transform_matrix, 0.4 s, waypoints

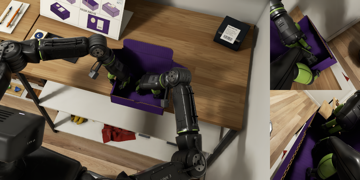R 523 -173 19, 9 2 -100, -2 100 2, 45, tips 16 16 124, 24 76 125, 6 77 125, -10 40 66, -22 40 59. L 499 -41 50, -4 21 -98, -14 97 22, 4, tips 16 -39 123, 25 -58 125, 7 -58 124, -10 -43 56, -21 -41 51. Base. Camera -35 -328 1068, 46 17 -87, 37 -93 1
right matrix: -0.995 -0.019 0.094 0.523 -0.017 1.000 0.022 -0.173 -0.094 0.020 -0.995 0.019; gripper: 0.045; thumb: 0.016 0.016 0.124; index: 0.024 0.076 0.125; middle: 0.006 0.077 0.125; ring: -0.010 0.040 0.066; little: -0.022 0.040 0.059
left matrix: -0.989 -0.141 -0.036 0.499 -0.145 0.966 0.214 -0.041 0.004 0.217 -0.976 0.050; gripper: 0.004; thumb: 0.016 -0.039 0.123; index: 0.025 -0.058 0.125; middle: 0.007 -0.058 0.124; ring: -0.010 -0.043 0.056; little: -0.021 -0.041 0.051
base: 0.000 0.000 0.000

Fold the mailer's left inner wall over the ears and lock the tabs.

right matrix: -0.996 -0.023 0.090 0.521 -0.023 1.000 0.004 -0.176 -0.090 0.002 -0.996 0.004; gripper: 0.044; thumb: 0.012 0.018 0.124; index: 0.025 0.076 0.126; little: -0.021 0.040 0.059
left matrix: -0.989 -0.144 -0.028 0.498 -0.147 0.979 0.144 -0.041 0.007 0.147 -0.989 0.033; gripper: 0.000; thumb: 0.018 -0.066 0.110; index: 0.021 -0.040 0.117; middle: 0.005 -0.044 0.117
